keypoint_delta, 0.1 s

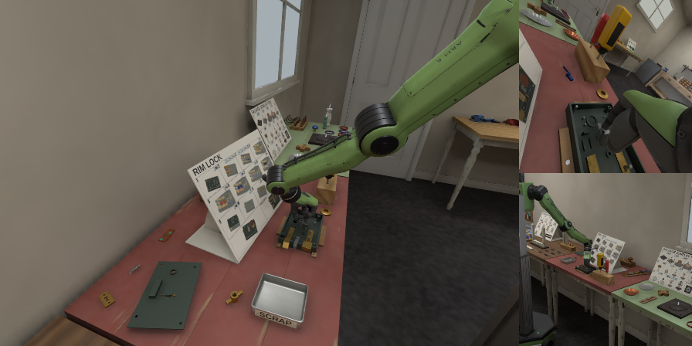R 163 516 670, 6 100 3, 89 -7 44, 2, tips 16 36 124, 15 60 126, 7 45 62, -11 43 55. Base. Camera 550, 2 45 89, 100 -3 0

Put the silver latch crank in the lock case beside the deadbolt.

R500502500505500500497501497t501509497i502490497m500500500r500500500
